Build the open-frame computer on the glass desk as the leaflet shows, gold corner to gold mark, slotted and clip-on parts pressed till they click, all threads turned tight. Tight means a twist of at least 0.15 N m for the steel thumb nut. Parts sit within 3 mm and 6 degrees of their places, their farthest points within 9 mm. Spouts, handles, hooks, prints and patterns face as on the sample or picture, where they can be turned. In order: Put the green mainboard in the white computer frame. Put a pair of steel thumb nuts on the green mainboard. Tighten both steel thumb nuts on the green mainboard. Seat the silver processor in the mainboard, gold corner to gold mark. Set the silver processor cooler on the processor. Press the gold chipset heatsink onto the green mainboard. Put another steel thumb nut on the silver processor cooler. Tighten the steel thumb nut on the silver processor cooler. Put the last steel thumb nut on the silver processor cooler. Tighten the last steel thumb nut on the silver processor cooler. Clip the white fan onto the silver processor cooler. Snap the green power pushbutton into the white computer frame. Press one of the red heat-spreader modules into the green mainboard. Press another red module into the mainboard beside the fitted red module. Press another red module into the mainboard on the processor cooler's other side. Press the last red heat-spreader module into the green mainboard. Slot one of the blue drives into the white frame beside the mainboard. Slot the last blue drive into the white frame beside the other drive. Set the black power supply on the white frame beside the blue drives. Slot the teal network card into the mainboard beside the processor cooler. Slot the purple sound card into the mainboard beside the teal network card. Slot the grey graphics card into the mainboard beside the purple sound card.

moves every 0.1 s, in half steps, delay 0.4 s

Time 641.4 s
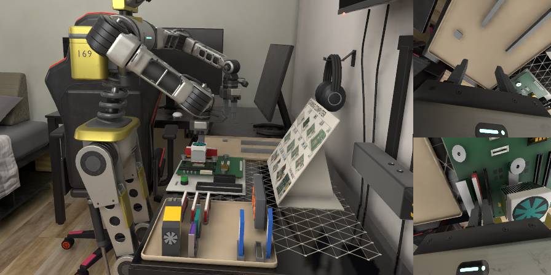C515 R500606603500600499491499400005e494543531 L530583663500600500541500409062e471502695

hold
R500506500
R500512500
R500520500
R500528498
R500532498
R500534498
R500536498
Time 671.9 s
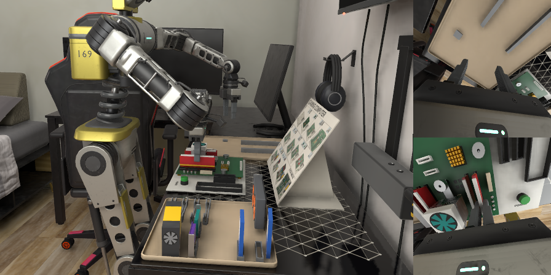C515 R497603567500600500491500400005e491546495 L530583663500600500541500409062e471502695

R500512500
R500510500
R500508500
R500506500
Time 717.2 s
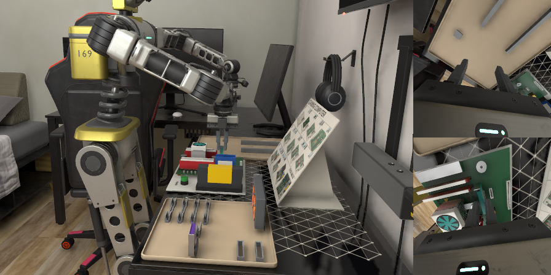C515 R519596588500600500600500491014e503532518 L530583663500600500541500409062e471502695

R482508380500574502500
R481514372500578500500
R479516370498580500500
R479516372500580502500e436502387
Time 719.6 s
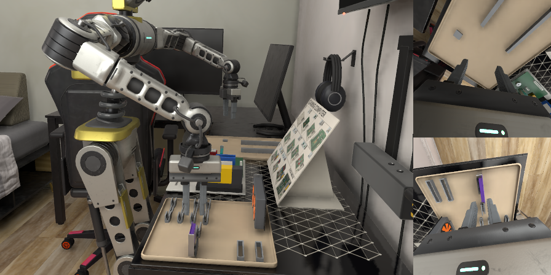C515 R498596446500600501400500500023e436504441 L530583662500600500541500409062e471502695

R500508500
R500516500500500502500
R500530500
R500540502
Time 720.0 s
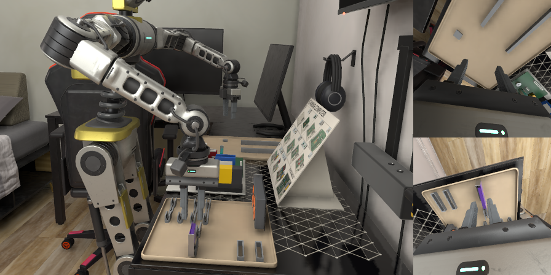C515 R497596442500600500400500508023e436503441 L530583663500600500541500409062e471502695

R500542500
R500534500
R500522500
R500512500
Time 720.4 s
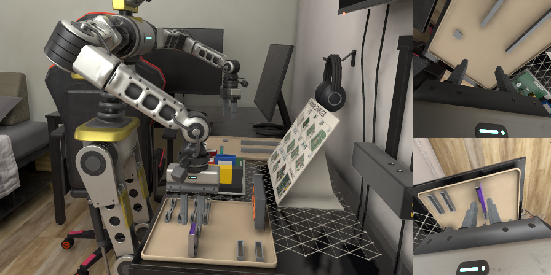C515 R497601442499600500400499508023e437505441 L530583663500600500541500409062e471502695

R500506500
hold
hold
R500498500500500500477
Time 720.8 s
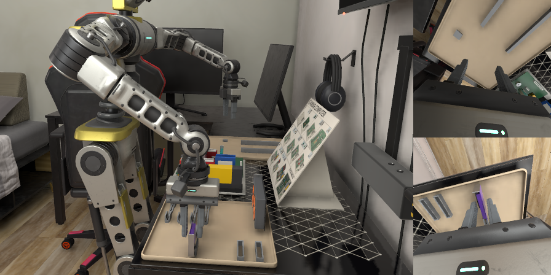C515 R497607442499600500400499508023e439509441 L530583662500600500541500409062e471502695

hold
hold
hold
hold
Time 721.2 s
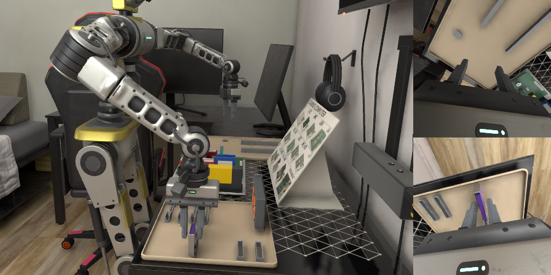C515 R497608443499600500400499508023e440510441 L530583663500600500541500409062e471502695

hold
R500494500
R500484500
R500462500
R500442502
R501424508500496500500
R505420520502488500500
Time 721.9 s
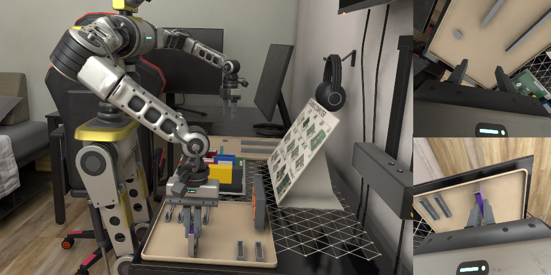C515 R497607442499600500400499508008e439509441 L530583662500600500541500409062e471502695

R510436551502468500500
R516458583500448500500
R522476608500432500500
R525486622500424500500
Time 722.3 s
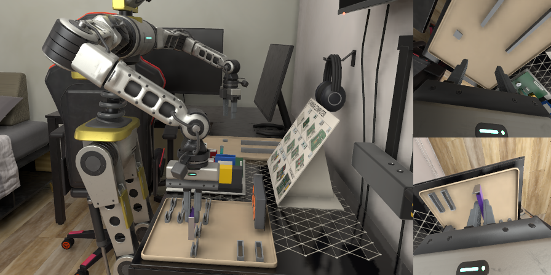C515 R497596443500600500400500507008e436503441 L530583662500600500541500409062e471502695

R525490626500422500500e556544506
R525490628500422500500e571546513
R527490628502422500500
R525490628502422502500
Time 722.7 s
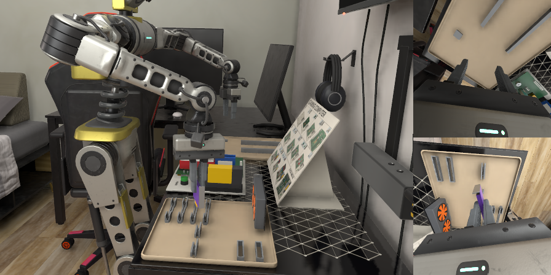C515 R500585459500600500404500472008e436503440 L530583663500600500541500409062e471502695

R525490626500420500500
R525490628500420500500
R525490628502422500500
R525490628502422500500e601530573
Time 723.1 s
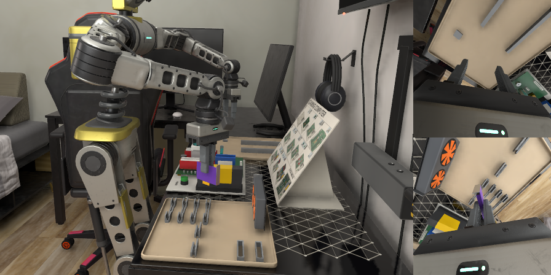C515 R506583487500600500436500423008e450513443 L530583662500600500541500409062e471502695

R525490628502422500500e600520583
R525488628500422498500e596514595
R523490628500422500500e585508600
R523490628502420500500
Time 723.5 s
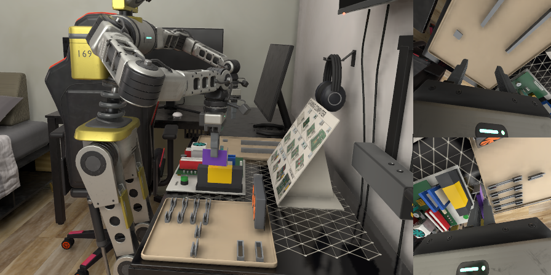C515 R511581514500600500490500400008e471525454 L530583663500600500541500409062e471502695

R525490628502420500500
R525488628502420498500
R525488628500422498500
R523492624500424498500
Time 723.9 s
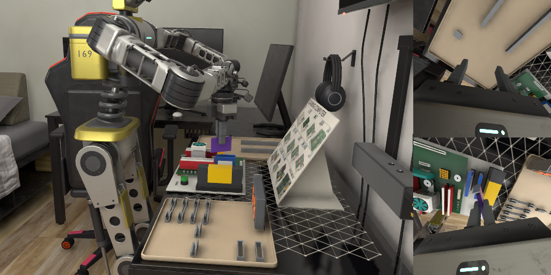C515 R516579542500600499547499412008e492528474 L530583662500600500541500409062e471502695

R521506606502434500500
R516524579502450500500
R509550545502470498500
R503570518502488498500
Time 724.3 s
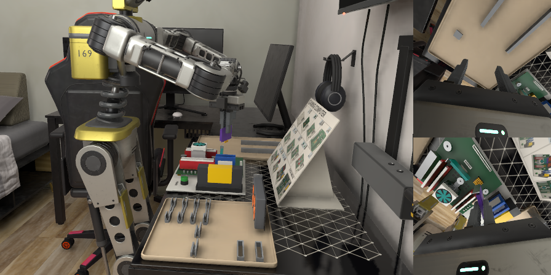C515 R521576569500600500589500453008e504526500 L530583663500600500541500409062e471501695

R502578504
R500574500e489526507
R500556498500500500500
R500536498
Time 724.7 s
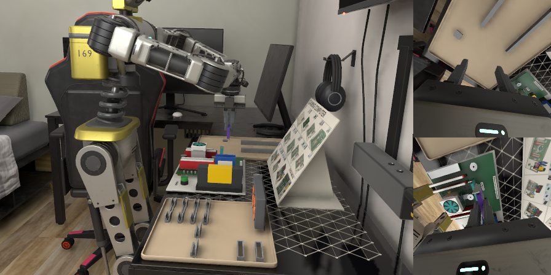C515 R525581587500600500599500490008e506525517 L530583663500600500541500409062e471501695

R498518500
hold
hold
R500502500
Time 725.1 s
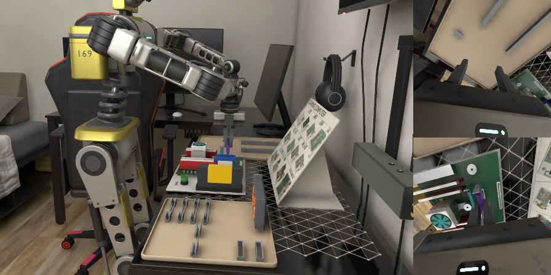C515 R525596587500600500600500491008e503531519 L530583663500600500541500409062e471502695

R500508500
R500512500
R500512500
R500512500
R500512500
